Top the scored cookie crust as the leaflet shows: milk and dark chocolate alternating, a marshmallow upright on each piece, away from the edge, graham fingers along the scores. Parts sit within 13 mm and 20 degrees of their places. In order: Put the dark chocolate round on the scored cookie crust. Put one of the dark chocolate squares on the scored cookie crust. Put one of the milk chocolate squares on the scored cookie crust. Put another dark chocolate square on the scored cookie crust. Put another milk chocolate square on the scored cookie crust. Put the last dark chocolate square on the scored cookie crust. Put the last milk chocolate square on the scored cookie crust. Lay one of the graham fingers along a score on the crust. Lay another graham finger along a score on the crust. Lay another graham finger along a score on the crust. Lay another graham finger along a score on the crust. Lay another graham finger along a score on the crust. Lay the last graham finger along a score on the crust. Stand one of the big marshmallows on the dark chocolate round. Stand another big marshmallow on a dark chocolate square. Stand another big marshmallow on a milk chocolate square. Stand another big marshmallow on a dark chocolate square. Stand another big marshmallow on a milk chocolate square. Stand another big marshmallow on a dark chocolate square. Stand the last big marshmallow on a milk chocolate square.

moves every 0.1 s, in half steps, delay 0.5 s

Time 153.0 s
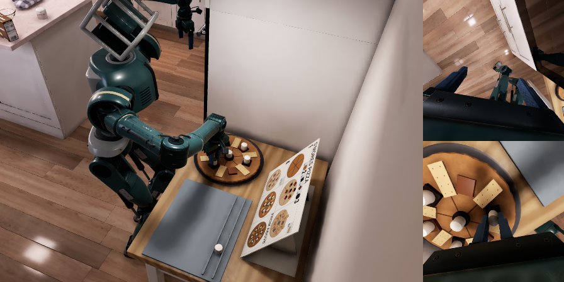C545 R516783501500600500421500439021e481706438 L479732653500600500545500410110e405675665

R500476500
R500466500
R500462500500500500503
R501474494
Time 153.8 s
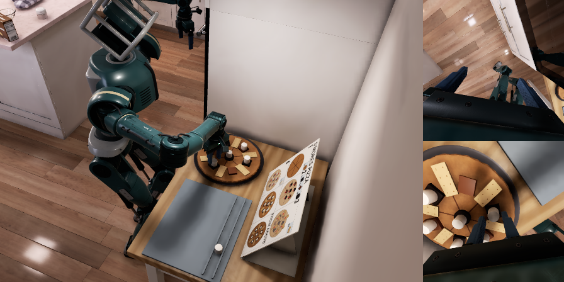C545 R516780501500600500421500439036e481704438 L479732653500600500545500410110e405675665

R504500391
R503500377
R503500371e427502452
R503500369
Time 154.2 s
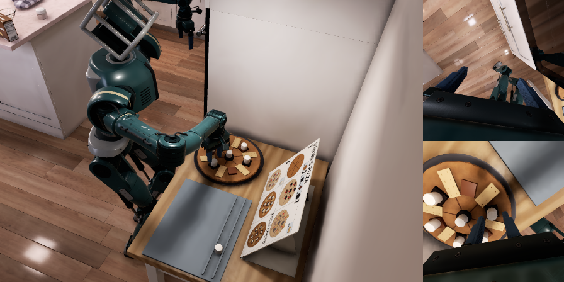C545 R516776496500600500421500439039e476702433 L479732653500600500545500410110e405675665

R505500368
R505500368
R505500370
R503498371
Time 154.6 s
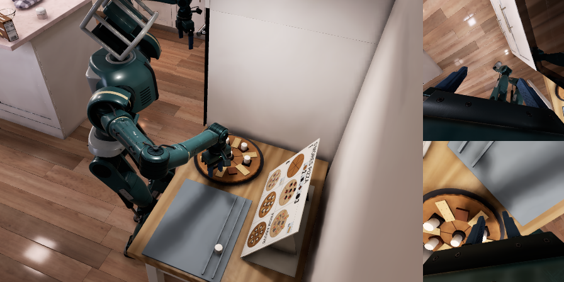C545 R517776472500600500421500439039e461703422 L479732652500600500544500410110e405675665

R503500371e474500491
R504506372
R506510382
R502514403
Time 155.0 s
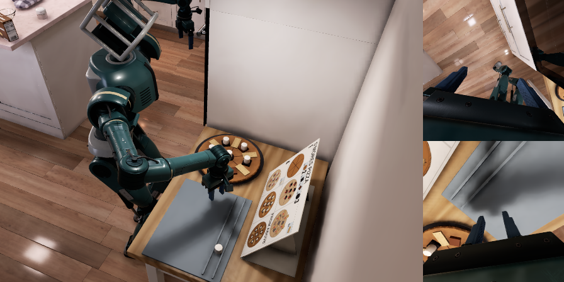C545 R517776447500600500421500439039e451705416 L479732652500600500544500410110e405675665

R503514426
R502514453
R502512473
R502510489
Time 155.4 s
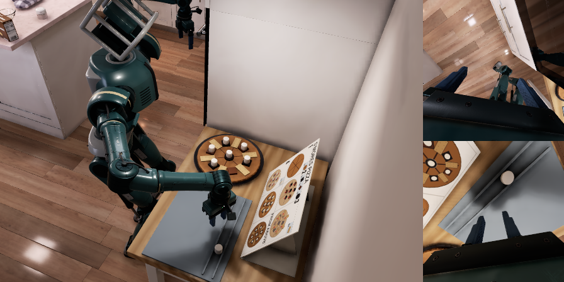C545 R518777417500600500421500439039e445707414 L479732653500600500545500410110e405675665

R502508498
hold
hold
hold
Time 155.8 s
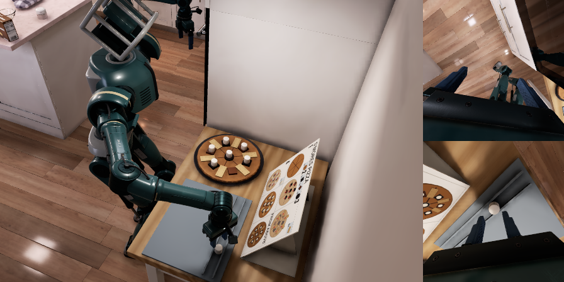C545 R519780403500600500421500439039e447708415 L479732653500600500545500410110e405675665

R500514502
R501530504500500500497
R498536502
R500530500
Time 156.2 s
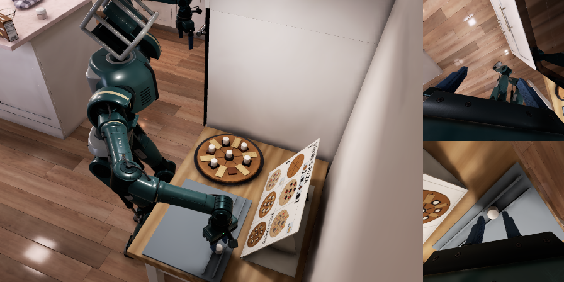C545 R519781402500600500421500439039e447709415 L479732653500600500545500410110e405675665

R500520500500500500497
R500512500
R500504500500500500497
hold
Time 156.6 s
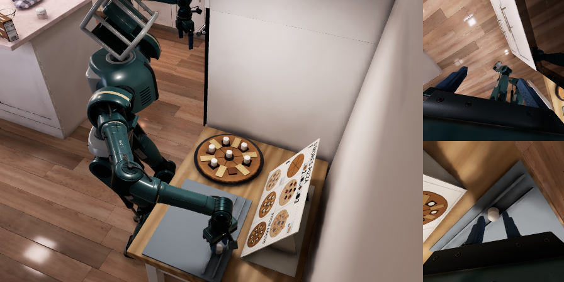C545 R519786403500600500421500439036e448710415 L479732653500600500544500410110e405675665

R500500500500500500497
hold
R500500500500500500497
hold
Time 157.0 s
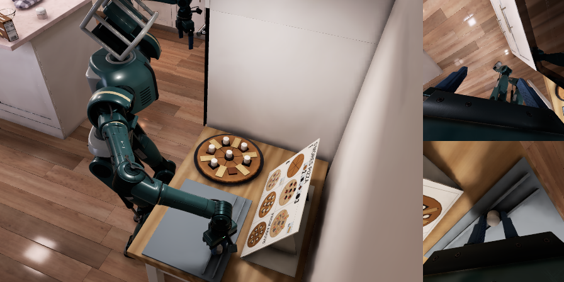C545 R519789402500600500421500439030e449711415 L479732653500600500544500410110e405675665

hold
R500498500500500500497
R500488500
R500476502
R501466506
R503460514500500500497
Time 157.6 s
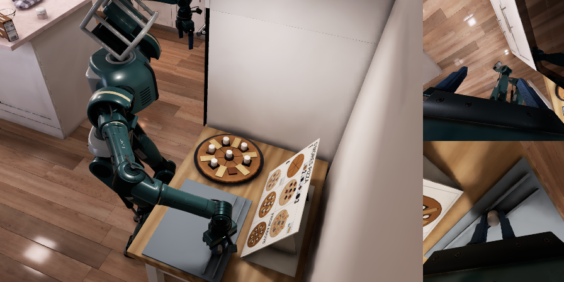C545 R519789402500600500421500439025e449711415 L479732653500600500545500410110e405675665

R506462538500500500496
R511466563500500500508
R517472592e513482505
R522478616500500500508e522480510
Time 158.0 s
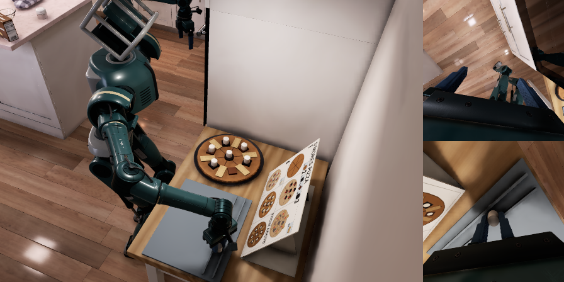C545 R519784403500600500421500439023e448710415 L479732653500600500545500410110e405675665

R524484632e536482515
R523490640
R525494640
R525498640
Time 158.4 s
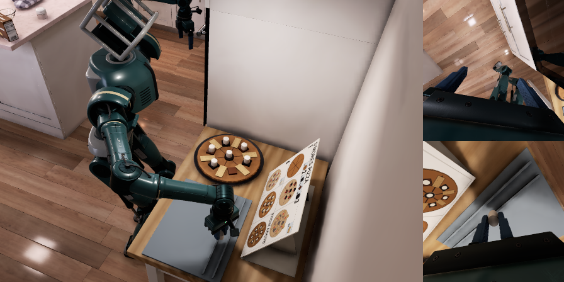C545 R521778412500600500421500439021e447708415 L479732652500600500545500410110e405675665

R523500640
R524502642e574490552
R525500636e574490558
R522500624e568494561
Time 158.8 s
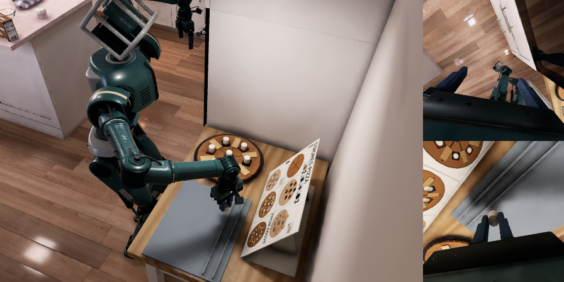C545 R526774444500600499421499439021e457704419 L479732653500600500545500410110e405675665

R519500602e557496557
R514500577e540498545
R509500551e525498530
R506500529
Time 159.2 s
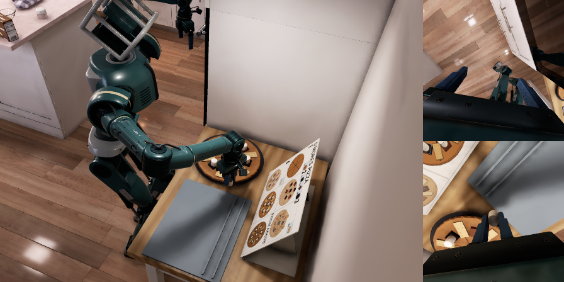C545 R531774474500600499421499439021e473702430 L479732653500600500545500410110e405675665

R502502512
R501504504
R500504500
hold
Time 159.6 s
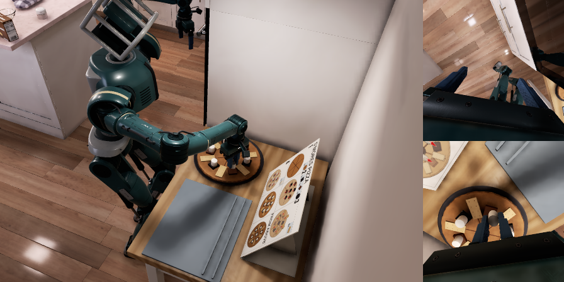C545 R534775490500600499421500439021e481702439 L479732653500600500544500410110e405675665

hold
R500518500
R500534500502500502500
R500538500
